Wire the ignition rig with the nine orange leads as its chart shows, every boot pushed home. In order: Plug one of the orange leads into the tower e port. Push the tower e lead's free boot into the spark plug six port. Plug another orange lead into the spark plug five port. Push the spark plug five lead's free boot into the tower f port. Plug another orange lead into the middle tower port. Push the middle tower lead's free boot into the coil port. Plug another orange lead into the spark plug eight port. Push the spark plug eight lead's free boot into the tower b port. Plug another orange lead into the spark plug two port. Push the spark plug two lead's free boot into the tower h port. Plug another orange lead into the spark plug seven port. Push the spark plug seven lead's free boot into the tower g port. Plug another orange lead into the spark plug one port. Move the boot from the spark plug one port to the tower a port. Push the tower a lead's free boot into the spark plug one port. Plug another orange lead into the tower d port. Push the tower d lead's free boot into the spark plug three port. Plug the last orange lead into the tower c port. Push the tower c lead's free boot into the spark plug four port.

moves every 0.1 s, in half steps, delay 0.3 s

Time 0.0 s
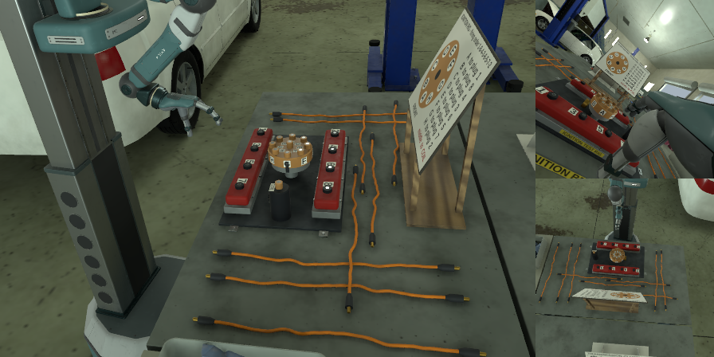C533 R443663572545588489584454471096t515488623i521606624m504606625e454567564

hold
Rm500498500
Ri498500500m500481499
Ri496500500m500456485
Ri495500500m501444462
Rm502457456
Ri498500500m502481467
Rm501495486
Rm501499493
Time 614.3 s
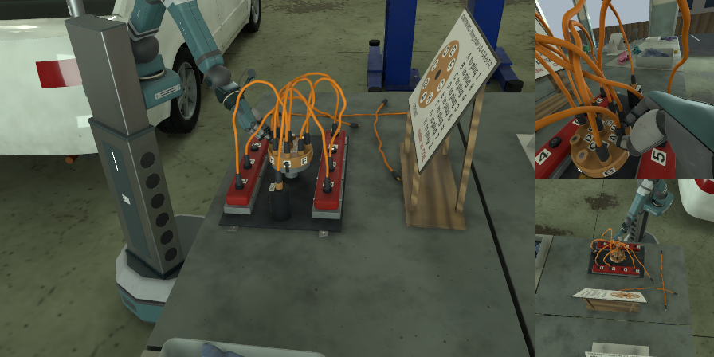C533 R493671565570572502493510401003t512534624i516558625m507545562e418567636

R500518500
R500520500
R500522500
R501522501
hold
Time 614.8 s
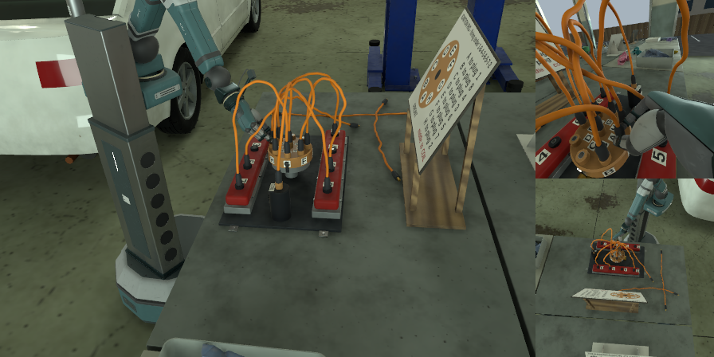C533 R493672565570571502493509401003t513533624i516558625m507545562e418567636

hold
R501514501
hold
hold
R501506501501500501500t504527490i504475489m500500501
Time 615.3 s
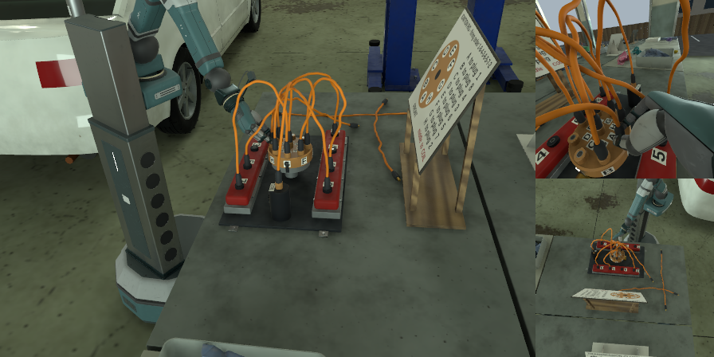C533 R493673565570571502493509401003t514533624i516558625m507545562e418568635

R501500501t503515495i502487495m500500502
R501500501t502499499i500503499m500499506
Rt501492500i498509500m500499506
R501500501t501492500i498510500
Rt501492501i498509501m499500502
Rt501497501i499506500m499500502
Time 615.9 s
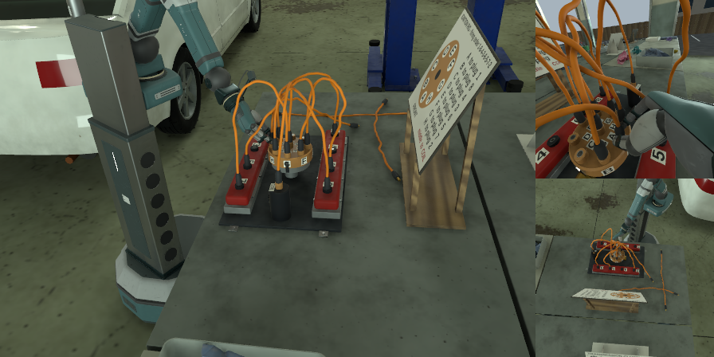C533 R493673565570572502493510401005t514532624i516560625m507544566e418567635

hold
Rt500501500i500501500m500500502
Rm500500502
R500498500t500500499m500500502
R492492503t500499500i500499500m500500502
R479482508m500500502
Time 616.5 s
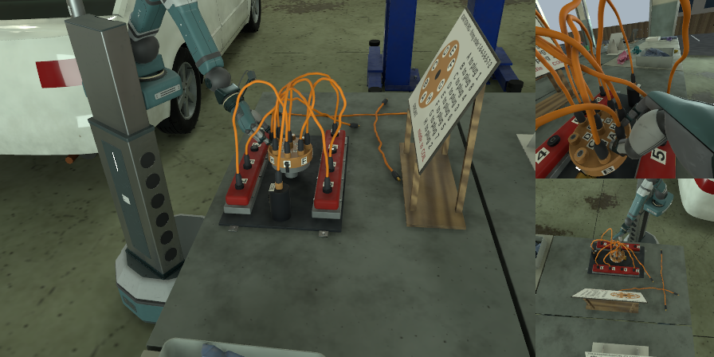C533 R493673565570572502493510401017t515525625i515571626m506544571e418567636

R467472519499502501500i500498499m500500502
R461468535500500503500
R466468561499494504500i500498500
R479468586498486509500
R503458602496478510500
